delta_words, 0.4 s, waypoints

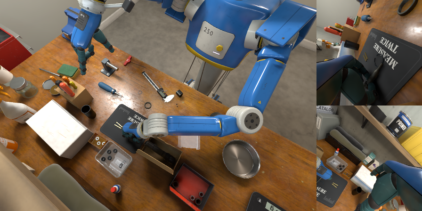R -190 364 337, 0 100 0, -63 0 -78, 72, tips 15 -12 123, 16 105 124, 6 43 74. L -125 686 164, -20 91 -35, 87 1 -49, 3, tips 18 -31 106, 19 -54 108, 6 -43 67. Base. Camera 688, 0 90 44, 100 0 0

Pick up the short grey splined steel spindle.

R right 0 tipaway 0 close 1t500500500i500500500m500500500 L up 4 tipaway 0 close 3t500496498i501506496m500500497 B500500500
